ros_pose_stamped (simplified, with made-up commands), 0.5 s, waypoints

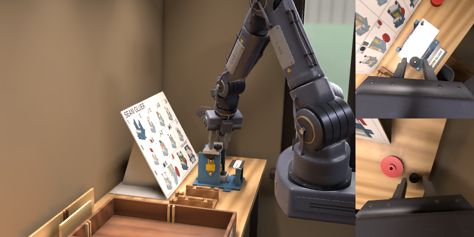R 419 -411 37, 0 1 -100, 26 -97 -1, 38. L 371 -84 145, 20 -32 -93, -87 -50 -1, 38. Base. Camera 105 1397 552, 26 -94 -21, -96 -27 2
right_pose: {position: {x: 0.4191, y: -0.4115, z: 0.0368}, orientation: {x: -0.991, y: -0.132, z: -0.002, w: 0.003}}
right_gripper: {position: 0.0383}
left_pose: {position: {x: 0.3715, y: -0.0837, z: 0.1452}, orientation: {x: 0.850, y: -0.491, z: 0.168, w: 0.092}}
left_gripper: {position: 0.0381}
base: {forward: 0.0000, left: 0.0000, turn_left: 0.000}

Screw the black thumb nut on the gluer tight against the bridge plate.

right_pose: {position: {x: 0.4191, y: -0.4117, z: 0.0367}, orientation: {x: -0.991, y: -0.132, z: -0.002, w: 0.003}}
left_pose: {position: {x: 0.3728, y: -0.0872, z: 0.1430}, orientation: {x: 0.865, y: -0.501, z: 0.018, w: 0.008}}
base: {forward: -0.0002, left: -0.0001, turn_left: 0.000}
